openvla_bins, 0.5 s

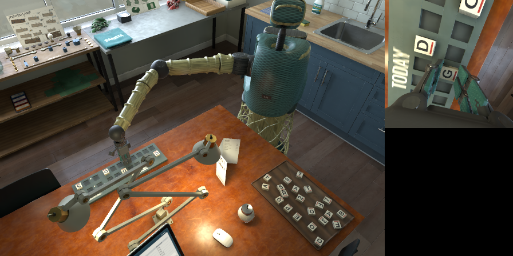R -403 190 1613, 3 71 71, -59 -56 59, 35. Base. Camera 1301, -3 -71 -71

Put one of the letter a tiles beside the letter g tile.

128 128 128 128 128 128 115 128 128 128
